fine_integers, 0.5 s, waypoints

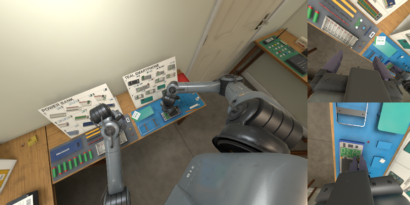R 308 -347 54, 0 0 -100, 100 -9 0, 8. L 462 -30 241, 0 0 -100, 0 -100 0, 94. Base. Head -52 66. Camera 197 -47 902, 25 -32 -91, -79 -62 0
30766,-34720,5408,23221,21138,-26,810,46218,-3042,24114,31416,2,-4,9400,0,0,0,-9056,11524

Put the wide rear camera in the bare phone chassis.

30802,-33665,4592,26470,16893,1,707,46227,-3025,24112,31417,7,-7,9400,3,-9,-1,-9051,11523
